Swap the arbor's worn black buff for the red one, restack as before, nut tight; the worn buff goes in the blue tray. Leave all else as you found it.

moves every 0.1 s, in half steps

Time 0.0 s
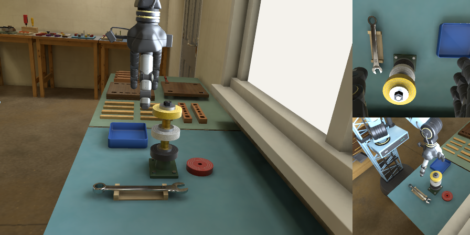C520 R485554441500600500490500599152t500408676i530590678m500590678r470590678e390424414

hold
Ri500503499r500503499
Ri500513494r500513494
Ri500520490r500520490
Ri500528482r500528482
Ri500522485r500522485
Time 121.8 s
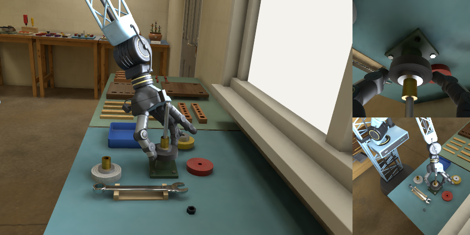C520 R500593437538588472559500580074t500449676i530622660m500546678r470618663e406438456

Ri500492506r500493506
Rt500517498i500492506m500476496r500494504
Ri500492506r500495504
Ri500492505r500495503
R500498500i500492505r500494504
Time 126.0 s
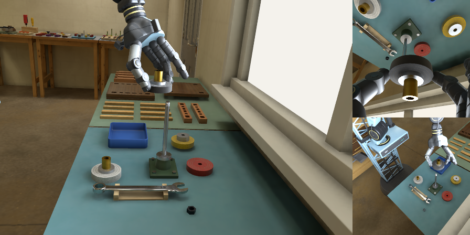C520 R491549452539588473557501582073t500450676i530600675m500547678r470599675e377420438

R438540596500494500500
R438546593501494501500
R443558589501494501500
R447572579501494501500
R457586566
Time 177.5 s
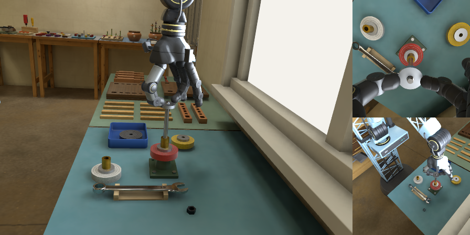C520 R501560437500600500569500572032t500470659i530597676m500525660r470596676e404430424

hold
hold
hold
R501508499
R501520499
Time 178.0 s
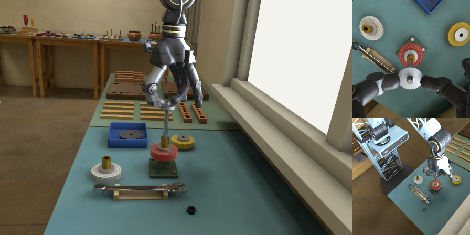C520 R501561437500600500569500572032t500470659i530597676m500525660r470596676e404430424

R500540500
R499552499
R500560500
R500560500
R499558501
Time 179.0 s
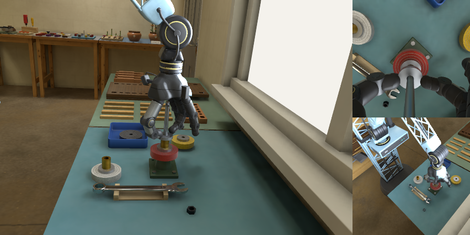C520 R501583436500600500569500572032t500470659i530597676m500525660r470596676e415438425

hold
Ri500499500m500487494r500499500
Rt500505498m500493497
Rt500499500i500501500m500499500r500501500
Ri500501500m500501500r500501500
hold
Rt500498500m500502500
Rt500497500i500506497m500504500r500506497
Rt500495500i500515491m500507500r500515491
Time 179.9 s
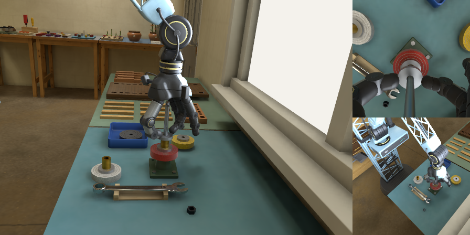C520 R501583436500600500569500572036t500468658i530598675m500527661r470597676e415438425

Rt500492503i500516490m500509502r500517490
Rt500490508i500514490m500511507r500516490
Rt500493507i500514490m500509508r500514489
Rt500496505i500511491r500510492
Ri500508493r500508493
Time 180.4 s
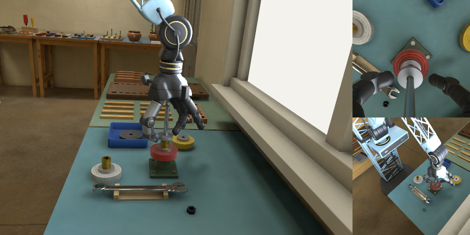C520 R501583436500600500569500572060t500458666i530621660m500541668r470621660e415438425

Rt500498502i500504496
Rt500499501
Rt500501499
Rt500501499
R499498499
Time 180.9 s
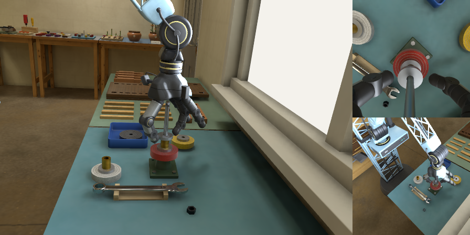C520 R501583436500600500569500572060t500458667i530624657m500541669r470624657e415438425

hold
R499484496
R500464497
R500434500
R499412501
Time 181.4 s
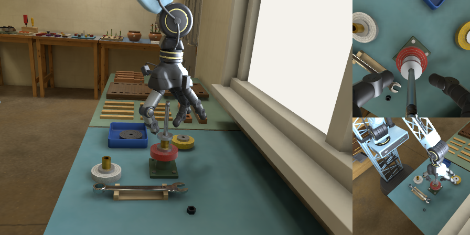C520 R501574436500600500569500572060t500458667i530624657m500541669r470624657e411435424

R500400500
R501398499
R501408499
R500424500
R499452501
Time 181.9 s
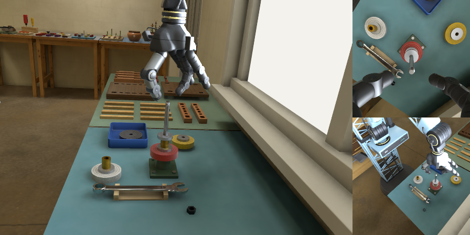C520 R501551436501600500569500572060t500458667i530624657m500541669r470624657e400428423

R500478500
hold
hold
hold
Rt500499500m500500501
Rt500491505m500508505
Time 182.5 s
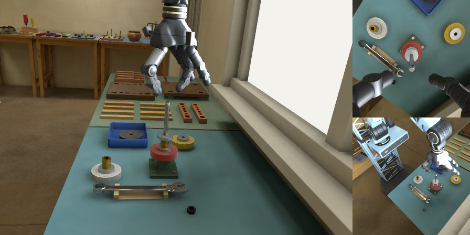C520 R501550436500600500569500572061t500457667i530624657m500541669r470624657e399428423

Rt500474511m500524510
Rt500462511m500539510
Rt500461505m500538504
Rt500474500m500523500
Rm500513498
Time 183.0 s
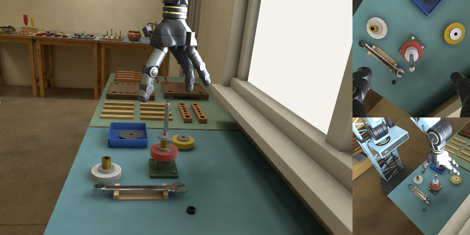C520 R501550436500600500569500572150t500413677i530624657m500586679r470624657e399428423

Rt500495499
Rt500495499
R493500498499500499500t500499499m500497500
R465502491492496491500t500503499m500493500
R430506482484492482500t500508499m500490500
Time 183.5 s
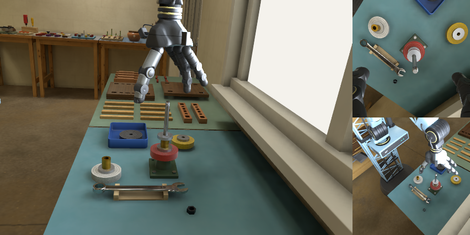C520 R497551435504600496568500573150t500412677i530624657m500585678r470624657e396426424

R401512476477488475500t500509499m500490499
R391522471476486470500t500510500m500490500
R395540470476486473500t500509500m500490500
R402550472479488476500t500508500m500489500
R425558479483492481500t500506500m500489500
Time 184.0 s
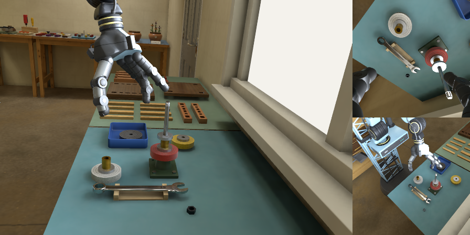C520 R472559428527594480560500580121t500425676i530624657m500569678r470624657e371417425

R443560484488494484500t500506500m500488500
R455564486491494487500t500507499m500495500
R467564490492494491500t500508499m500495500
R475564493493496493500t500508499m500496500
R483564496495498494500t500509500
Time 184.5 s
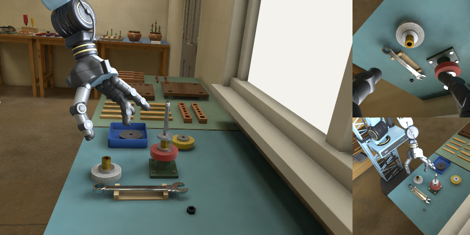C520 R463575425537589475557500582101t500435676i530624657m500559678r470624657e372418429

R483564496t500499500i500500501m500495500r500499501
R487564498t500498500i500501500m500499500r500501500
R495562497499500499500t500501500
R497544500t500502500
Rt500505500i500498502m500494500r500498501
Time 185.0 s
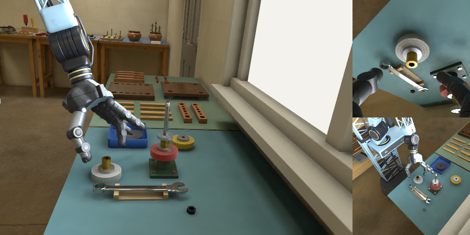C520 R461589425538588473556500583098t500436676i530625657m500557678r470624657e385423439

Rt500502500i500499500m500501500r500500499
Rt500502500m500499500r500501499
Rt500502500i500502498m500503500r500503497
Rr500503497
Rr500505496
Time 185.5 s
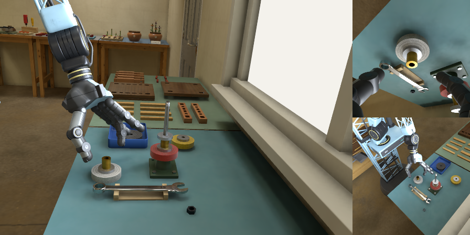C520 R461589425539588474556500583094t500439676i530622659m500557678r470620661e385423439

R501498499
R503498497r500505496
Rr500504496
Rr500502498
hold
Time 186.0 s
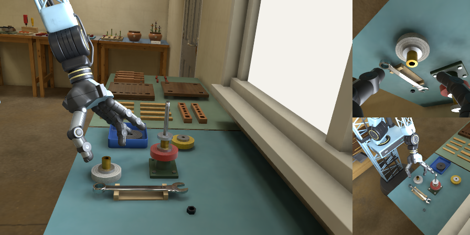C520 R462589424539588474556500583094t500440676i530623659m500557678r470625657e385423439

hold
R499520501
R499542501
R501562501500498500500
R501564501
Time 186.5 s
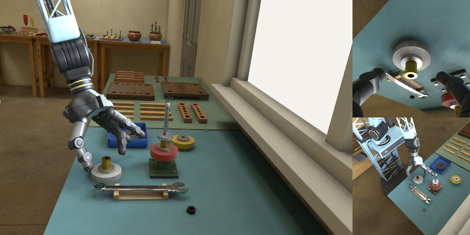C520 R462597424539588474556500583094t500440676i530623659m500557678r470625657e393427442

R499552499
R500536500
R500524500
R499518501
R499512501
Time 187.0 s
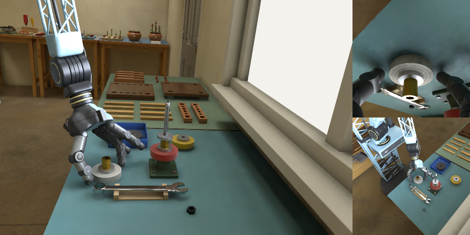C520 R461605425539588474556500583094t500440676i530623659m500557678r470625657e404433442

hold
hold
R500500500500500500500
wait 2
Rt500503500i500502498m500496500
Rt500507500m500493500
Rt500510500m500489500
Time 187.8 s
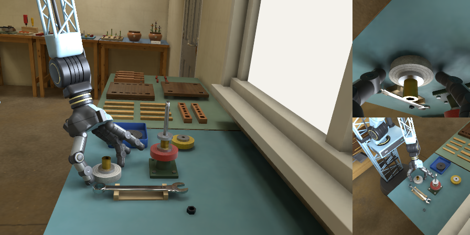C520 R461606425539588474556500583088t500443676i530622659m500554678r470625657e405433442

Rt500510500m500488500
Rt500509500m500488500
Rt500509500m500494500
Rt500501500i500502498m500497500r500499501
Rt500502500i500499501m500495500r500494505
R501500499i500497503r500493506
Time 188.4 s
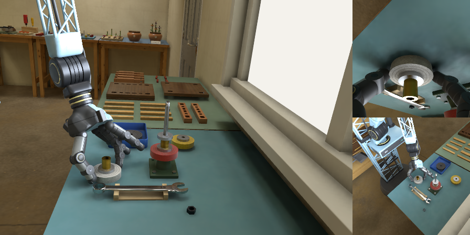C520 R461605425539588474556500583074t500450676i530621660m500547678r470622659e404433442

Rt500503499i500496503m500493499r500493506
Ri500496503r500492506
Ri500496503r500493505
Rt500504500i500495504
Ri500495504r500495503
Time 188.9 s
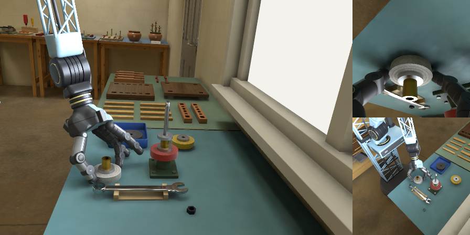C520 R462605424539588474556500583073t500450676i530615665m500546678r470612667e405433442

hold
Ri500499500r500496502
hold
hold
Rt500503500i500496503
hold
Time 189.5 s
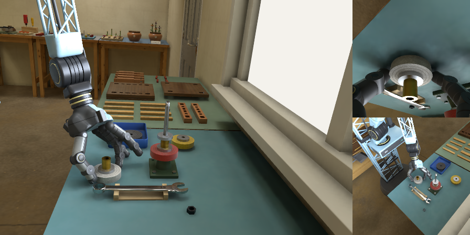C520 R462605424539588474556500583072t500450676i530613666m500546678r470608669e404433442

hold
hold
Rt500504500i500499500m500494500
R497502500
hold
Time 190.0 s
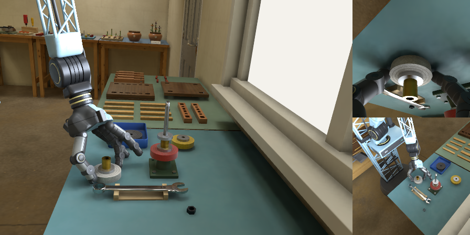C520 R461605424539588474556500583072t500451676i530611667m500546678r470608669e404433441

Ri500497502m500494499
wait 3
R499500499
hold
R500498500
R500498500
hold
R500498500
